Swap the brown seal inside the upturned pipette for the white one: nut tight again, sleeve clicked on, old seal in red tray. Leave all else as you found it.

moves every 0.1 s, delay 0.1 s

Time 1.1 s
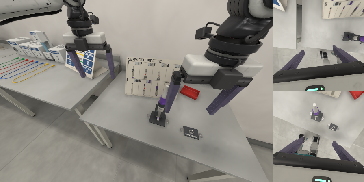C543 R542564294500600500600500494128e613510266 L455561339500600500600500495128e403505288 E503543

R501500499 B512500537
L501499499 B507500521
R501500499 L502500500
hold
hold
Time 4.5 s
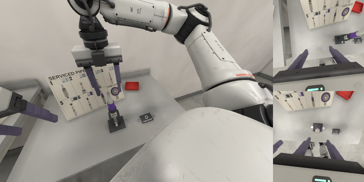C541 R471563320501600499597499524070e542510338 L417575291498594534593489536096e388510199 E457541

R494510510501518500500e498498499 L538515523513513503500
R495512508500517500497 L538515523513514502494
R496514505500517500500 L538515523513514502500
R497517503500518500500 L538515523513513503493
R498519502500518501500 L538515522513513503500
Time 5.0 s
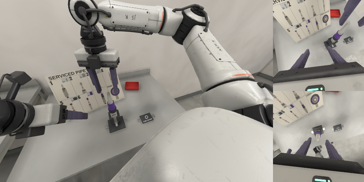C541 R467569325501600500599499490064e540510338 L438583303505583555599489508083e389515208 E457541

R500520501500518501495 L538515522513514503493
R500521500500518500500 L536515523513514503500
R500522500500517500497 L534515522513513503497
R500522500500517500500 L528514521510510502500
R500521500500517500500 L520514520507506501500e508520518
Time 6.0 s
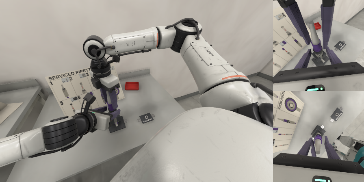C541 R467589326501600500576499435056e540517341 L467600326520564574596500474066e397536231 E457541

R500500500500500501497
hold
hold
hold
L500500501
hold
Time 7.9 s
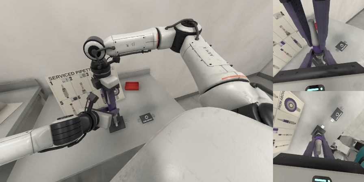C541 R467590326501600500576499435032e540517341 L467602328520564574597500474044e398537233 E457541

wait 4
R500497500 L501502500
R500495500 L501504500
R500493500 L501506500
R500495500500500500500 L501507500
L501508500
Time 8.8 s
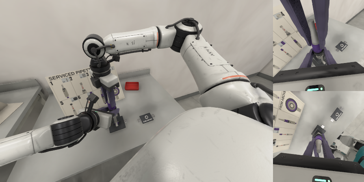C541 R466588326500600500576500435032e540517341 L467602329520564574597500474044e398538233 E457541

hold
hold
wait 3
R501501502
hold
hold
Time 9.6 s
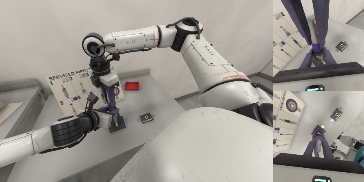C541 R467587327500600500576500435032e540516341 L467602329520563575597500474044e398539233 E457541

hold
R500504501e500498499 L501504500
R500507501500500500519 L501501500498500500522
R499505500 L501500500
hold
R500500500
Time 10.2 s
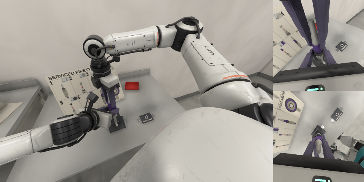C541 R467589326500600500576500435036e540516340 L467602328520564574597500474044e399537233 E457541

hold
hold
L499500500
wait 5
R500500499
hold
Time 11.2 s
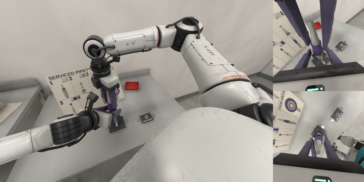C541 R467589326500600500576500435051e540516341 L467602328520565574597500474066e399537233 E457541

hold
hold
L498494493
R500501500500501500500 L496487485
R500505500500505500500 L493480477
R500512500500510500500 L491475471
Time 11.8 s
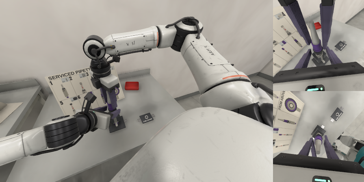C541 R467589326500600500575500434051e540516340 L467599325520565574597500474066e397535230 E457541

R500516500500513500500 L490473469
R499517500500513500500 L491474471
R499515500500512500500 L493481477500501500500
R500512500500514500500 L496488484
R500507500500527500500 L498494492
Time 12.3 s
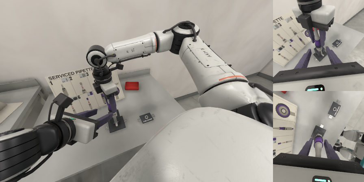C541 R466597326500600500559500419051e539519341 L462586310520564574596500474066e390525216 E457541

R500502500501542500500e498493498
R500500500501549500500
R500500500500547500500
R500500500500529500500
hold
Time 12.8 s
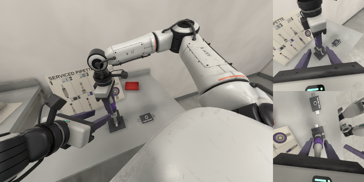C541 R466599326500600500489500401051e538517341 L461584308521564574596500473066e389524214 E457541

R500500500500501500500 L500499500
R500500500500500501460
R500500500500500501460
R500499500500500500460
R500500500500500500460
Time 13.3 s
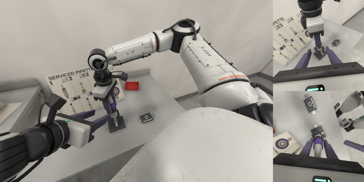C541 R466599326500600500481500402041e539517341 L461584308521564574596500473066e389524214 E457541

hold
hold
hold
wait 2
R500499500500477500500
R500499500500453500500
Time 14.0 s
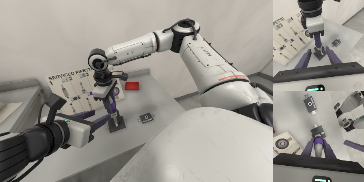C541 R466599326500600500485500401040e539517341 L461584308521564574596500473066e389524214 E457541

R500499500500445499500e499503501
R500499500500445499500
R500500500500445500500
R500500500500446500500
R500499500500446500500e499502500
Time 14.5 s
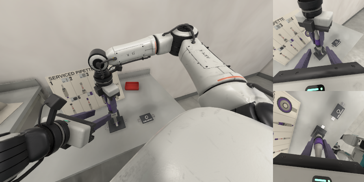C541 R466599326500600500578500437040e539520342 L461584308521564574596500473066e389524214 E457541

R500499500500445500500
R500499500500445500500
R500500500500446500500
R499500500500446500500e500504501
R499499500500445500500
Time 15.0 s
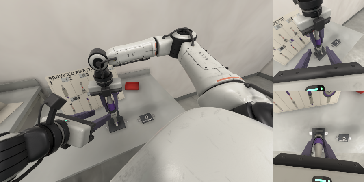C541 R467599326500600500594500535040e540523342 L461584308521564574596500473066e389524214 E457541

R499499500500445500500
R499499500500446501500e499502500
R500500500500446501500
R499499500500449501510 L500500500
R499499500500468501500
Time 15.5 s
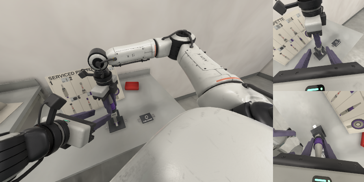C541 R467599326500600500518500598040e539525343 L461584308521564574596500473066e389524214 E457541

hold
hold
R500500499500500500500
hold
R501501500500504500500
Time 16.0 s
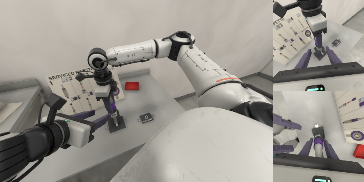C541 R466598326500600500499500600050e540526343 L461584308521564574596500473066e389524214 E457541

R500501500500524500500e499495499
R500500500500544500500
R500499500500552500500
R501500500500554500500
R500501500500555500500e499495499
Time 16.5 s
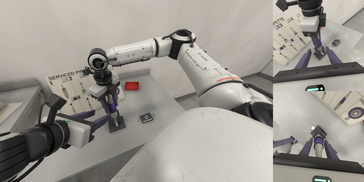C541 R466599326500600500560500580050e540524342 L461584308521564574596500473066e389524214 E457541

R500501500500555500500
R500500500500554500500
R500500500500554500500
R500500500500555500500e499493498
R500500500500555500500
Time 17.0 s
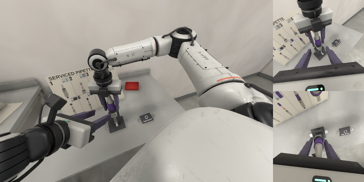C541 R466599326500600500599500488050e539523342 L461584308521564574596500473066e389524214 E457541

R500499500500554500500
R500500500500554500500
R500500500500554500500e499492498
R500500500500554500500
R499500500500554501500
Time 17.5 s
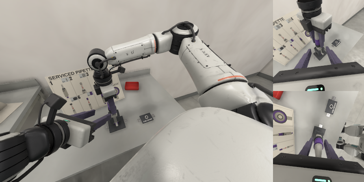C541 R466599326501600500539500408050e539519341 L461584308521564574596500473066e389524214 E457541

R500500500500555501500
R500500500500555500500
R500500500500554500500e498492497
R500500500500554500500
R500500500500554500500
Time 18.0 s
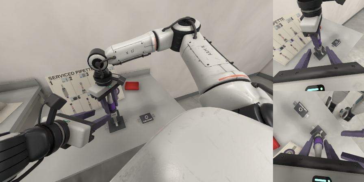C541 R466599326500600500440500420050e539516340 L461584308521564574596500473066e389524214 E457541

R500500500500554500500
R500500500500555500500e498491497
R500500500500555500500
R500500500500554500500
R500500500500554500500e498491496
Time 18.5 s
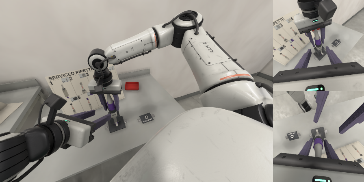C541 R466599326500600500401500512050e538512339 L461584308521564574596500473066e389524214 E457541

R500500500500551500500
R500500500500531500500
R500500500500510500500
R500500500
R500500500500500500460
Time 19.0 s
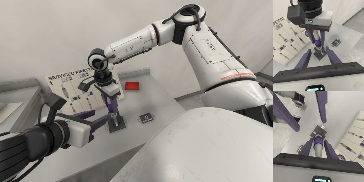C541 R466599326500600500424500566050e537509338 L461584308521564574596500473066e389524214 E457541

R500500500500500500460
R500500500500500500460
hold
R500500500500500500490
R500500500500500500490
R500500500500500500490
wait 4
R500500500500476500500
R500500500500453499500
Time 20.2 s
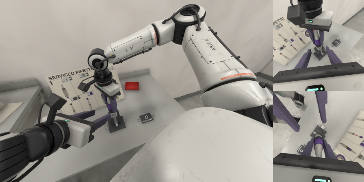C541 R466599326500600500425500566041e537509338 L461584308521564574596500473066e389524214 E457541

R500500500500446500500e501507503
R500500500500446500500
R500500500500446500500
R500500500500446500500
R500500500500445500500e501506502
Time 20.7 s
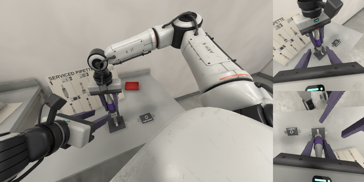C541 R466599326500600500403500474041e538513339 L461584308521564574596500473066e389524214 E457541

R500500500500445500500
R500500500500446500500
R499500500500446500500
R499500500500445500500e500503501
R499500500500445501500
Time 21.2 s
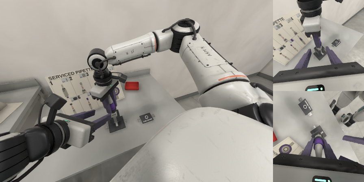C541 R467599326501600500474500404041e538517341 L461584308521564574596500473066e389524214 E457541

R499500500500446501500
R499500500500446500500
R499500500500445500500
R499500500500445501500e502503501
R499500500499446501500
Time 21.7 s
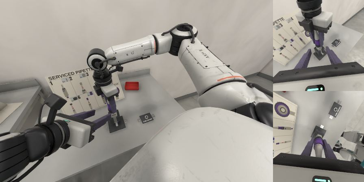C541 R467599326501600500570500429041e539521342 L461584308521564574596500473066e389524214 E457541

R499500500500446501500
R499500500500445501500
R499500500500445500500e501504501
R499500500500446500500
R499500499499446501500
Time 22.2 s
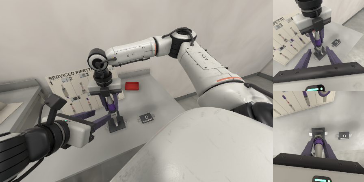C541 R466599326500600500597499525041e539523342 L461584308521564574596500473066e389524214 E457541

R500500499499445501500e503504501
R500500499500445500500
R500500500500446500500
R500500500499450500510e502503501
R500500500499469500500
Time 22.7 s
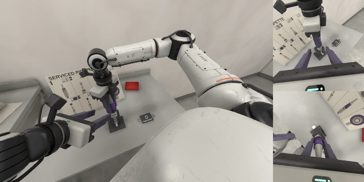C541 R467599326500600501527499596041e539525343 L461584308521564574596500473066e389524214 E457541

R500500499500489500500
hold
R500500500500504500500
R500500500500523500500
R500500500500544500500
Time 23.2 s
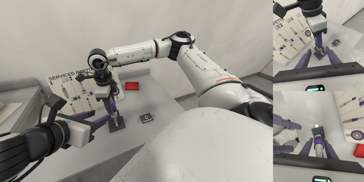C541 R466599326500600500501500600051e539526343 L461585308521564574596500473066e389524214 E457541

R500500500500553500500e501495499
R500500500500554500500
R500500500500555500500
R500500500500555500500e500494499
R500500501500554500500
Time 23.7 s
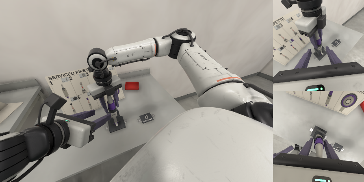C541 R466599326500600500582500557051e539524342 L461584308521564574596500473066e389524214 E457541

R500500500500554501500
R500501500500555500500
R500500500500555500500e500495499
R500500500500554500500
R500500500500554500500e500492498
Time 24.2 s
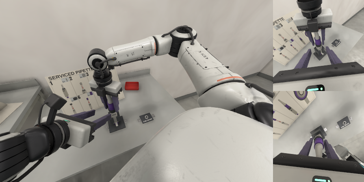C541 R466599326500600500590500457051e539521342 L461584308521564574596500473066e389524214 E457541

R500500500500554500500
R500500500500554500500
R500500500500554500500
R500500500500555500500
R500500500500555500500e499493498
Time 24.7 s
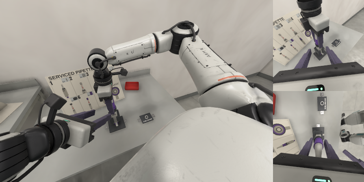C541 R467599326500600500509500400051e539518341 L461584308521564574596500473066e389524214 E457541

R500500500500554500500
R500500500501554500500
R500500500501554500500e499492497
R500500500500554500500
R500500499500554500500
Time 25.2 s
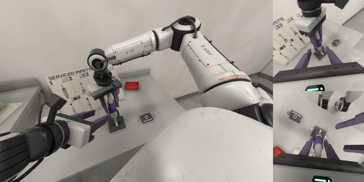C541 R467599326500600500418500442051e538515340 L461584308521564574596500473066e389524214 E457541

R500500500500555500500e498491497
R500500500500555500500
R500500500500554500500
R500500500500550500500
R499500500500531500500
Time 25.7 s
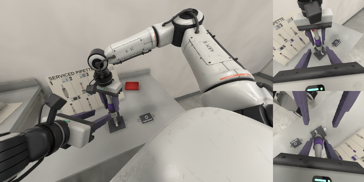C541 R467599326500600500409500542051e538511338 L461584308521564574596500473066e389524214 E457541

R500500500500511500500
hold
R500500500500499500460
R500500500500499500460
R500500500500500500460
